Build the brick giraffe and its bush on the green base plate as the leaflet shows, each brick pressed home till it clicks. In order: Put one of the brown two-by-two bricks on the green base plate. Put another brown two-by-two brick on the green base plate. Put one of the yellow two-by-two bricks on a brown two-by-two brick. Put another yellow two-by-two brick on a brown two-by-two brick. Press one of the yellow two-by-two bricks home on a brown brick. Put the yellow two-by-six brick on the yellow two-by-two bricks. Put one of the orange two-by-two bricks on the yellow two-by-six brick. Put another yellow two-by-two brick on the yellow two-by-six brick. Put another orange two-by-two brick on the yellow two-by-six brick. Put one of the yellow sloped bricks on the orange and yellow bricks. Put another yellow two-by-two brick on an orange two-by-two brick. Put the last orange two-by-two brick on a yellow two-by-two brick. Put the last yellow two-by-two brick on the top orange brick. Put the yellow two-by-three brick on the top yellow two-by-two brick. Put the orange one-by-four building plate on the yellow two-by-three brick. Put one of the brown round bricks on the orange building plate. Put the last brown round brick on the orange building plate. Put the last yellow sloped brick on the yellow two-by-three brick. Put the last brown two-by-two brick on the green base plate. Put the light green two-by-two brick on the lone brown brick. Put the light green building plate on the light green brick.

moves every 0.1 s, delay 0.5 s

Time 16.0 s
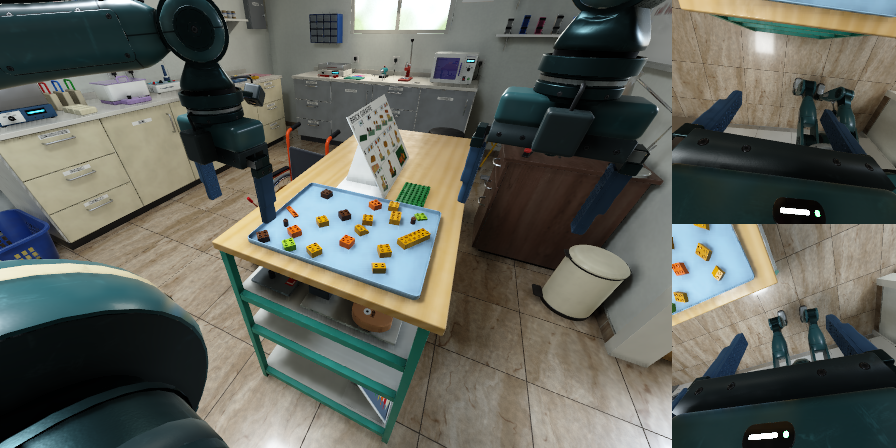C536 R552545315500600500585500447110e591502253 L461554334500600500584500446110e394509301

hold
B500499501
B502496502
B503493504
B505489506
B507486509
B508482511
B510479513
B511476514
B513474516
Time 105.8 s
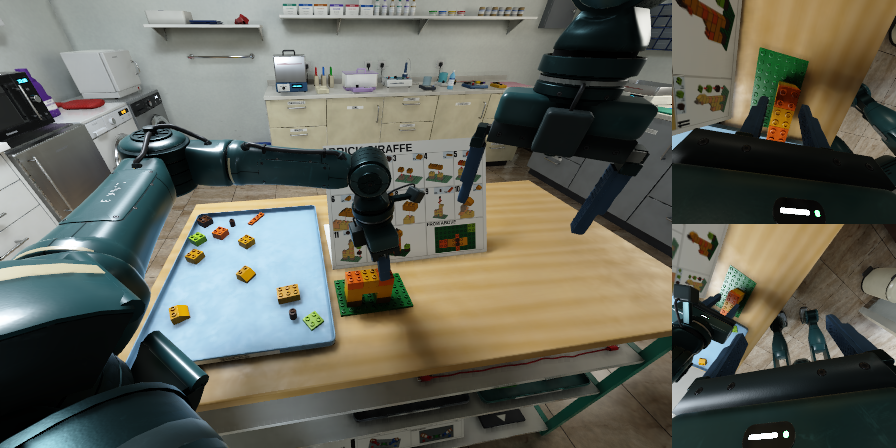C536 R552545315500600500585500447110e591502253 L519595344518598505521501402044e435539338

L469502506498471501500
L468503506498471501500
L468504506498471501500
L469504506498471502500
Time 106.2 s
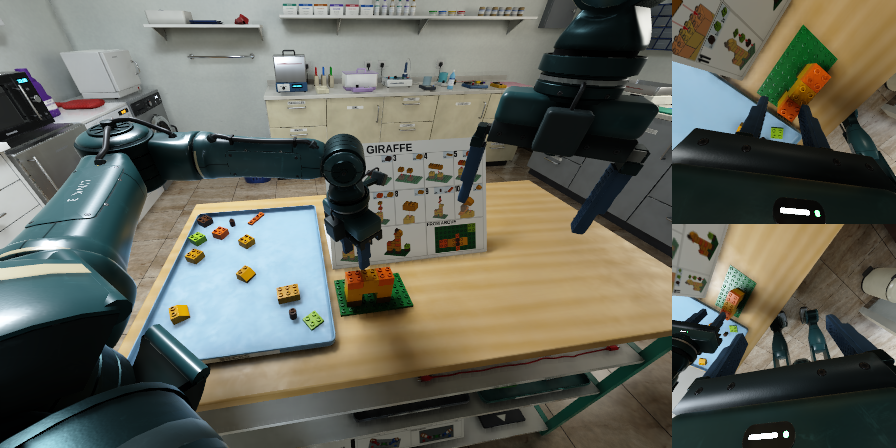C536 R552545315500600500585500447110e591502253 L506592346512599510560501420044e426536335

L469505506498471501500e481501488
L469505506498471500500e481501487
L470505506498471500500e482502487
L470507506497471500500
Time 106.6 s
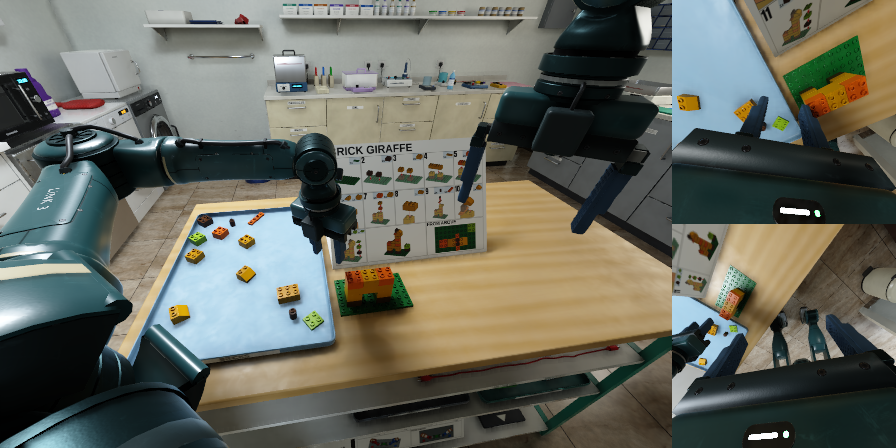C536 R552545315500600500585500447110e591502253 L490593349505599511591500458044e414538330

L470507506497471500500
L470507505498471500500
L470507505498471499500
L470508506498472499500
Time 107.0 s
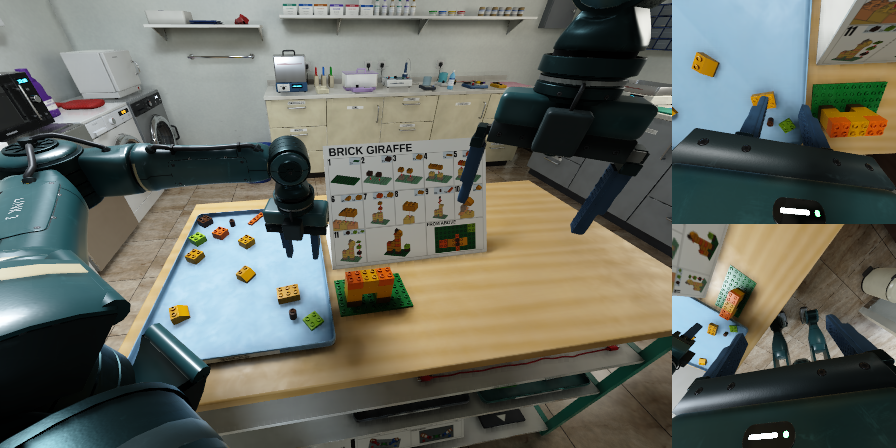C536 R552545315500600500585500447110e591502253 L478595351501600509600500495044e407538326

L471509506498471499500
L471509506499471499500
L472509506499471499500
L473511505499473498500
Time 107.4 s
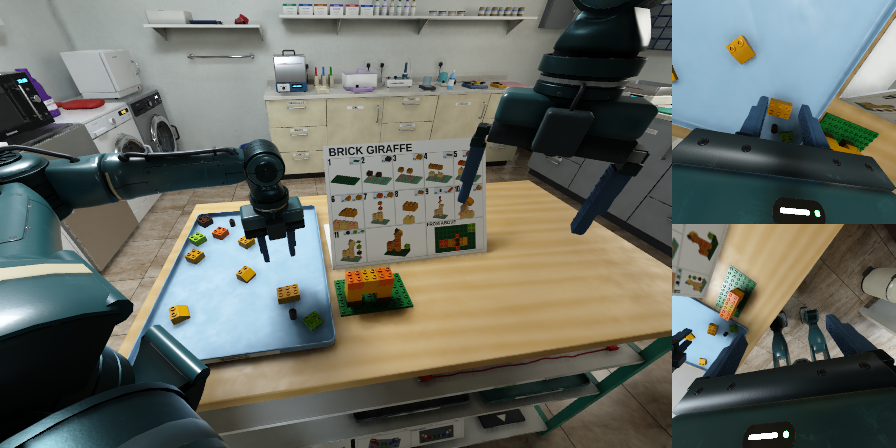C536 R552545315500600500585500447110e591502253 L465598354498600505592500539044e400540320

L476513504499481498500
L481513503499489499500
L490508502
hold
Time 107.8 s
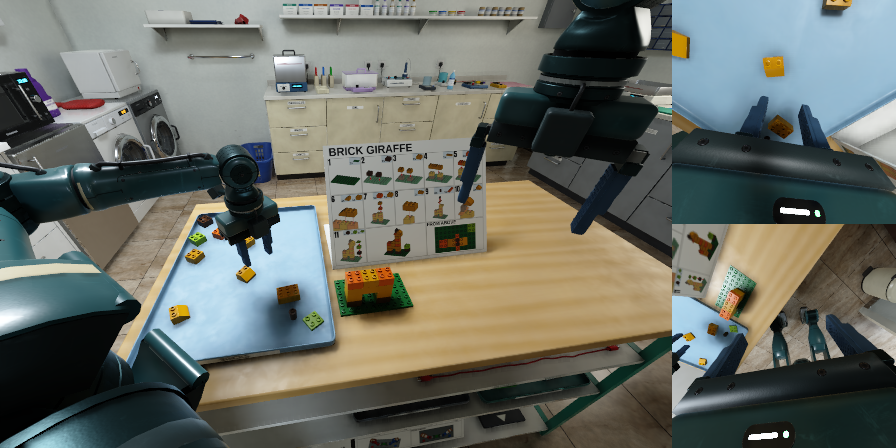C536 R552545315500600500585500447110e591502253 L452602356499600501567500575044e393542313

hold
L500500500
L500501500
L501509501
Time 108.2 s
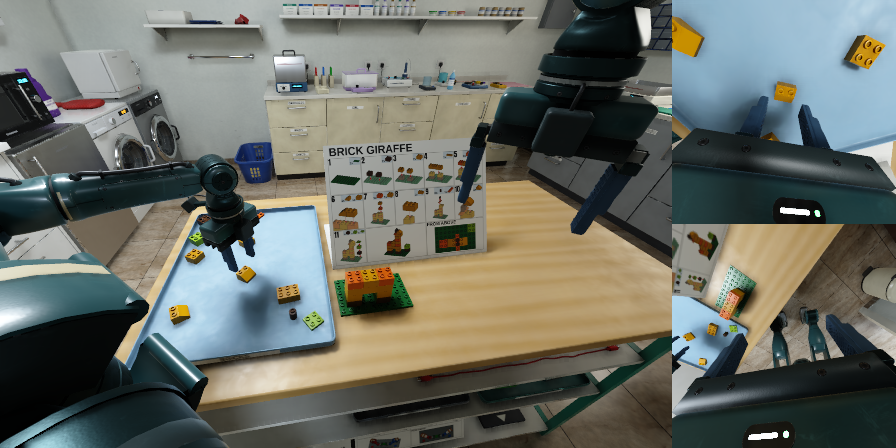C536 R552545315500600500585500447110e592502253 L443607358501600499545500589044e389543307

L501517501
L501520501
L500520500
L500514500
L500507500
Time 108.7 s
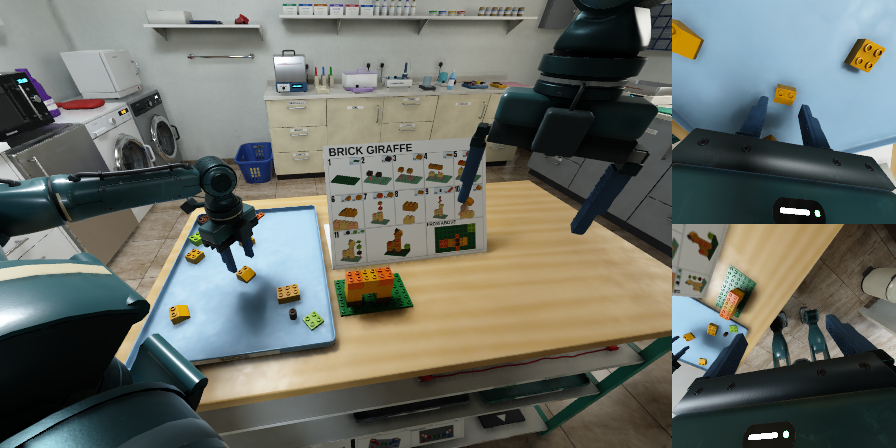C536 R552545315500600500585500447110e591502253 L443608358500600500546500589044e389543307

hold
hold
L500500500500500500460
L500500500500500500460
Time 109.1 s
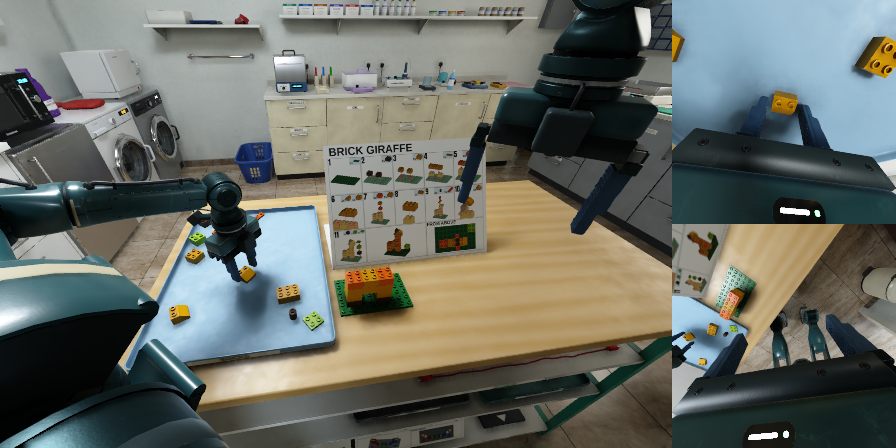C536 R552545315500600500585500447110e591502253 L443616358500600500546500589044e390543308

L500500500500500500460
L500500499500500500466
hold
L500500500
hold
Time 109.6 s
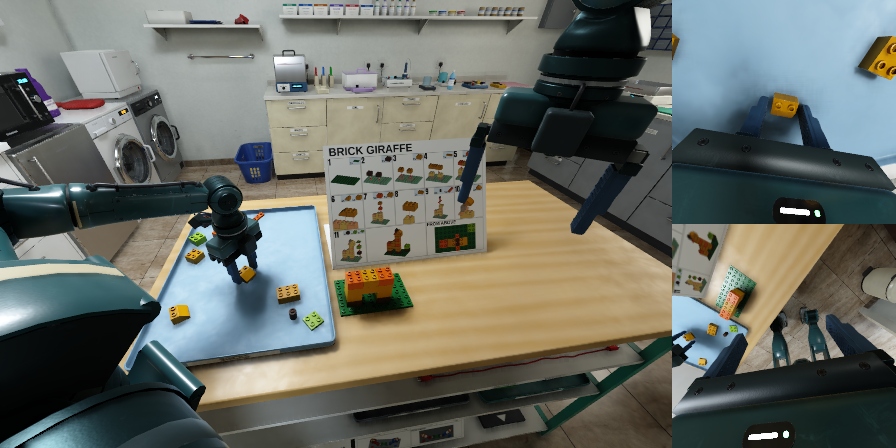C536 R552545315500600500585500447110e591502253 L443617358500600500546500589043e390543309

hold
L503486499500502500500
L507472499500505500500
L513471497500514501500
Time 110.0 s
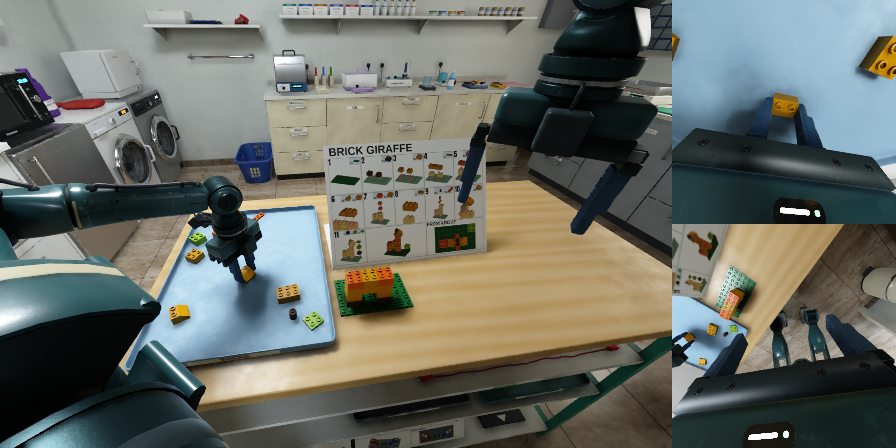C536 R552545315500600500585500447110e591502253 L443617358500600500546500589031e390543309

L519478496500523501500
L523482495500528500500
L525485495500529500500
L526488494500529500500
Re500500500 L527489494500529500500e513494514
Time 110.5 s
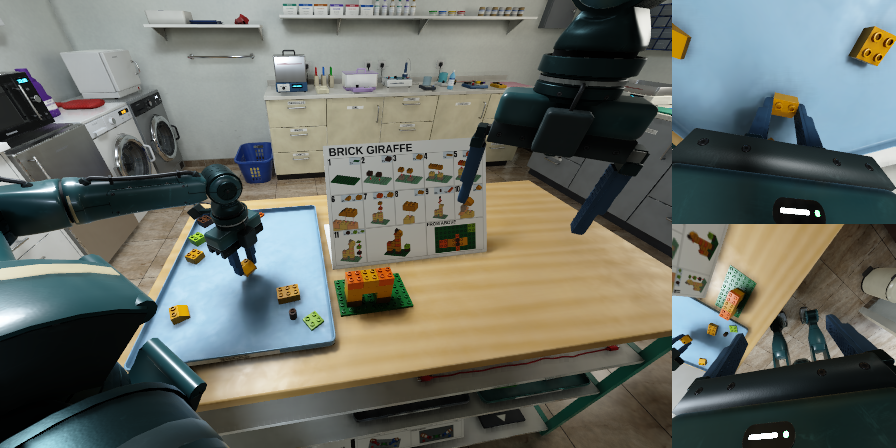C536 R552545315500600500585500447110e591502253 L445610358500600500551500586031e390543308

L527491494500529500500
L528491494500529500500
L527493493500528500500
L527493493500528500500
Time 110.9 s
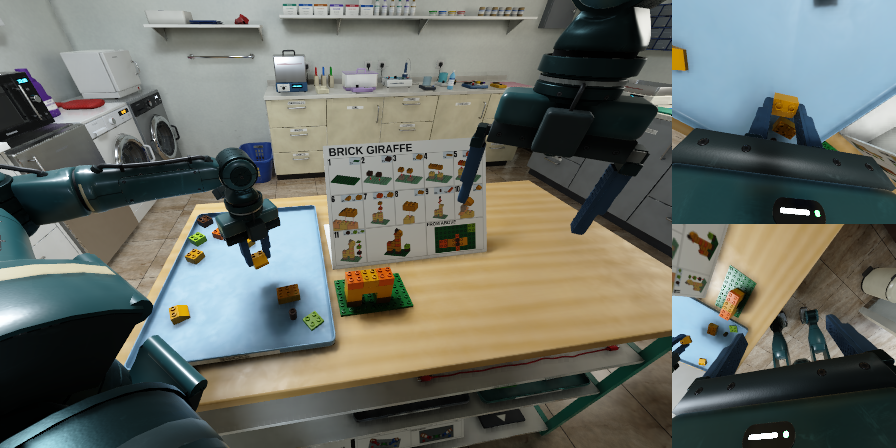C536 R552545315500600500585500447110e592502253 L455602356500600500582500557031e393542313

L528493493500529500500
L529494494500529500500
L528495494500528500500
L528495494500528500500
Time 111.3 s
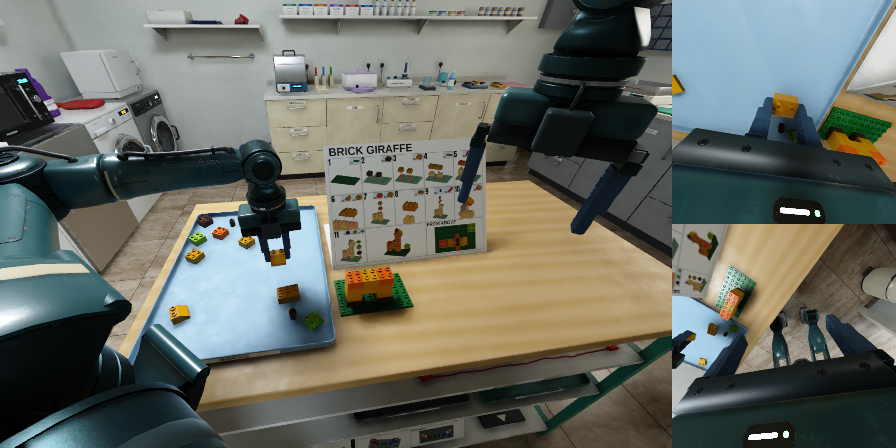C536 R552545315500600500585500447110e591502253 L469598353500600500599500511031e401540321

L528495493500529500500e522493513
L528496493500529500500
L529496494500529500500
L529497494500529500500
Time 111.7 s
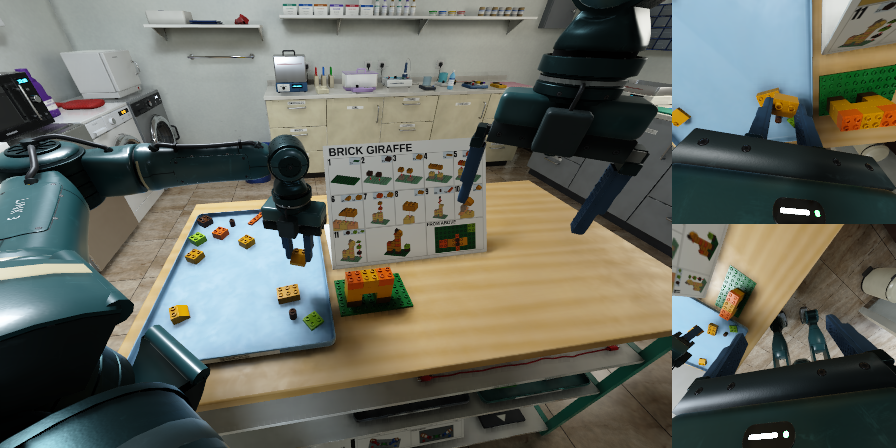C536 R552545315500600500585500447110e591502253 L479595350500600500596500473031e407539326

L529497494500529500500
L528498493500528500500
L528499493500528500500e526496508
L528500493500527499500e527497507
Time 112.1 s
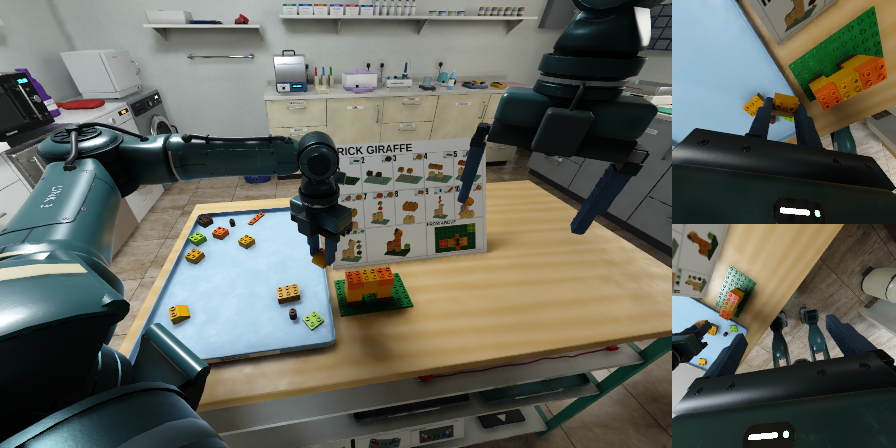C536 R552545315500600500585500447110e591502253 L492593347500600500576500435031e417536332

L525503494500520499500e524498505
L520507496500511500500e519502504
L511507498
L504505499
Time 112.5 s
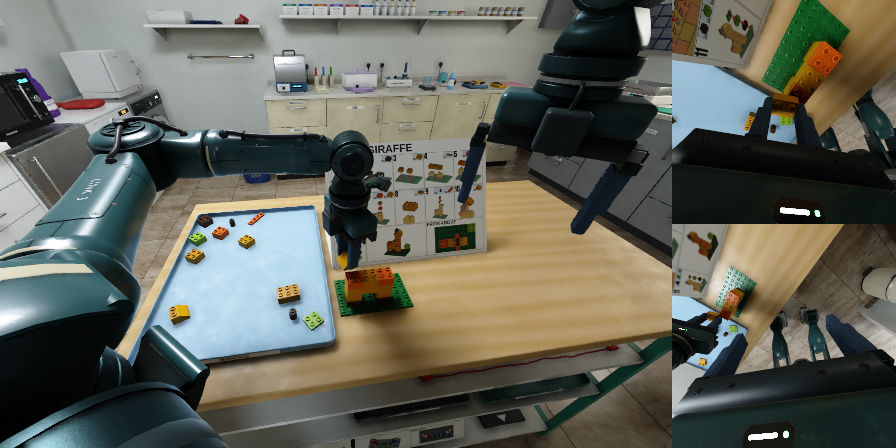C536 R552545315500600500585500447110e591502253 L504592345500600500541500409031e429536336

hold
hold
hold
L499501500500501500500
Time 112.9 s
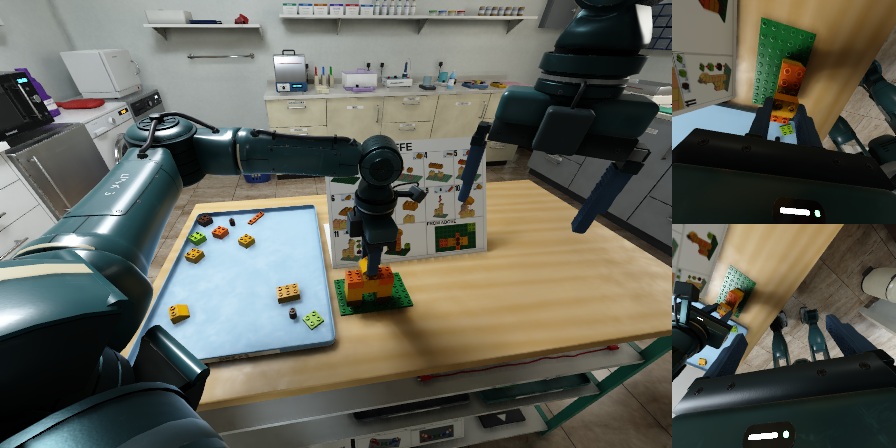C536 R552544315500600500585500447110e591502253 L514594342500600500516500401031e439535339

hold
L500502500
L500503500
L500503500
L500504500
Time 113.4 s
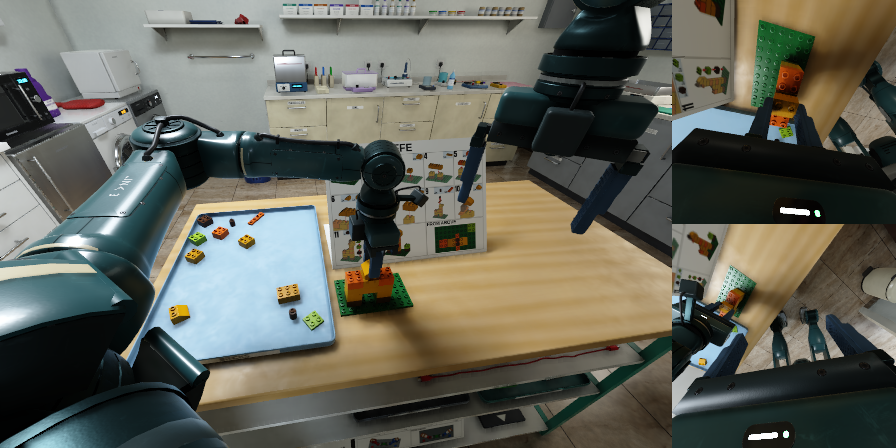C536 R552545315500600500585500447110e591502253 L515595342500600500517500401031e440536339

L500508500
L500512500
L500512500
L500510500499500501500
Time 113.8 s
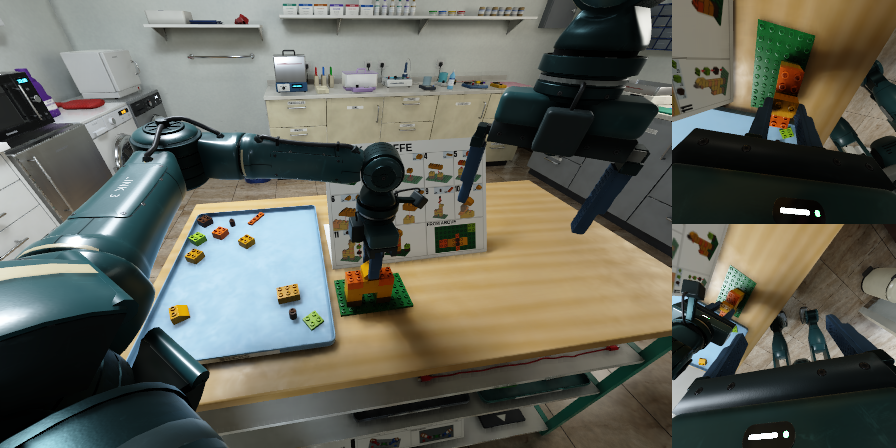C536 R552545315500600500585500447110e591502253 L515596342500600500516500401031e440536339

L499505500
L499501500
L500500500
hold
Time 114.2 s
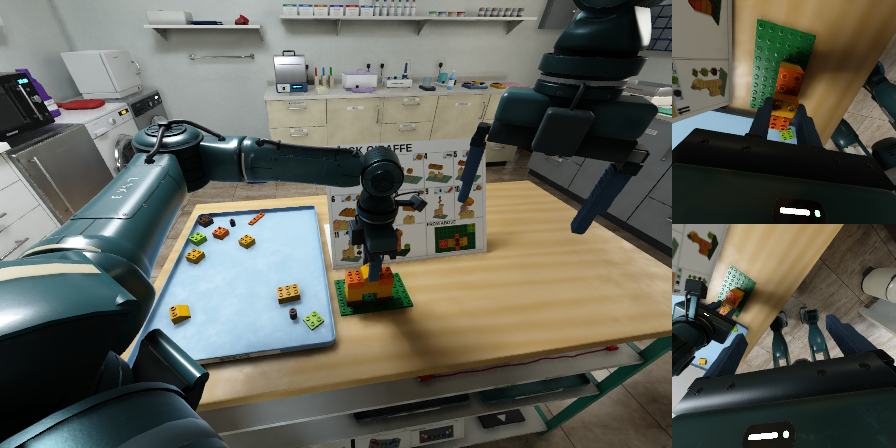C536 R552545315500600501585500447110e592502253 L515597343500600500516500401031e440537340

hold
hold
L499500500500500500513
hold
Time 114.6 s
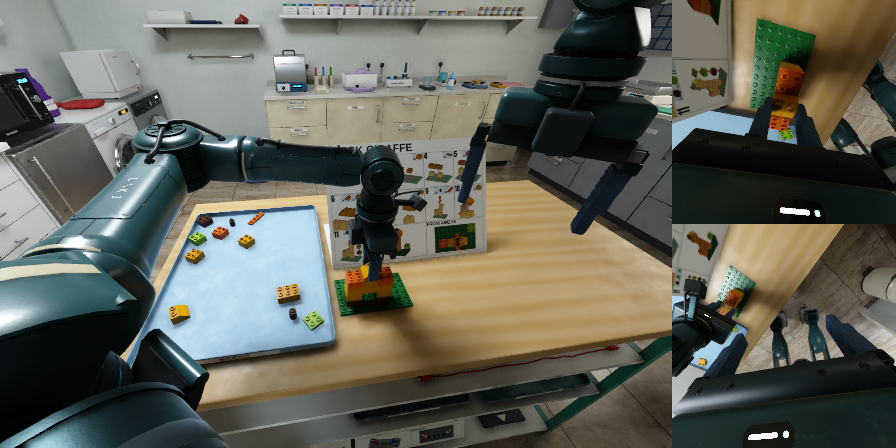C536 R552545315500600500585500447110e591502253 L514597342500600499516499401031e440537339

L500500500
hold
L500498500
L496486502
L489475507500498500500
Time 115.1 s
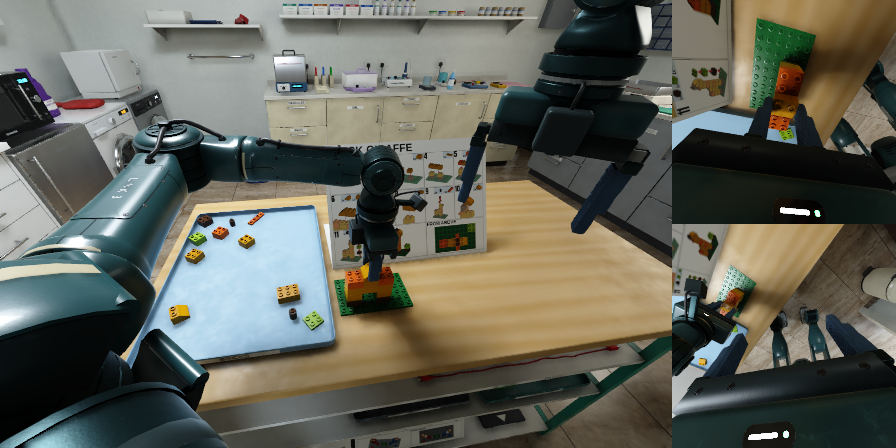C536 R552545315500600500585500447110e591502253 L514597342500600499516499401036e440537339

L476477514500494499500
L464486521501489497500e463496490
L458495525501487497500e456498486
L457500525501487497500
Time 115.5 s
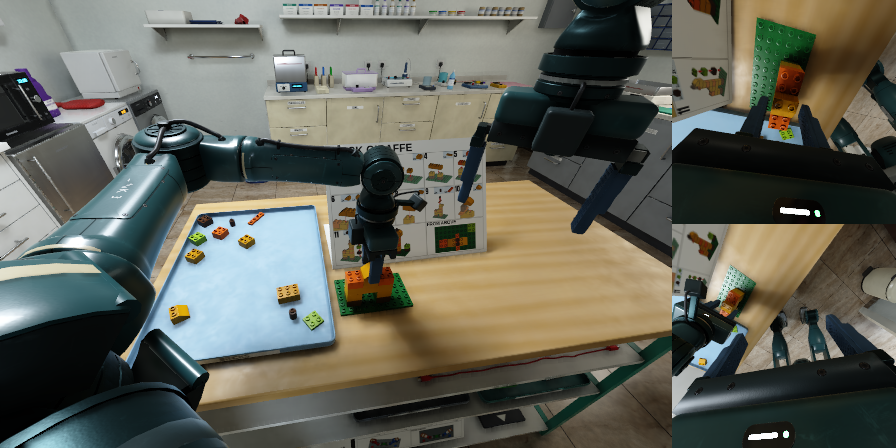C536 R552545315500600500585500447110e591502253 L514597342500600499516499401044e440537339

L458504525501487497500
L458507526502487497500
L457509526502487497500
L458509525502487497500
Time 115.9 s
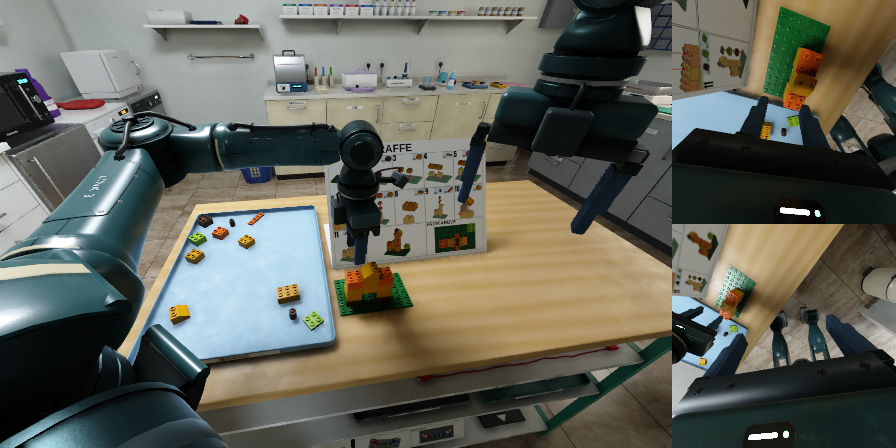C536 R552545315500600500585500447110e591502253 L505589348502600500525499403044e430535337

L457510526502487498500
L458510526502487498500
L458512525502487498500
L458512525503487497500
